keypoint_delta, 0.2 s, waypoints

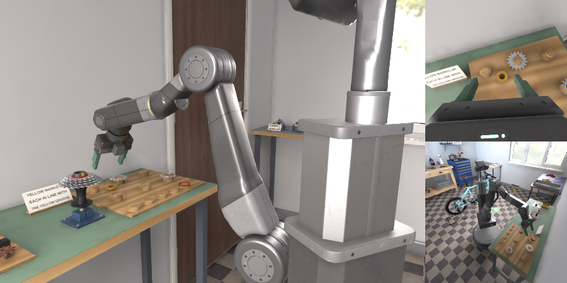R -360 272 1033, -39 83 40, 72 0 70, 82. Base. Camera 381, 0 19 98, 100 0 0

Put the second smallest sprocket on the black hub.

R499508552503504495501504497 B500500500
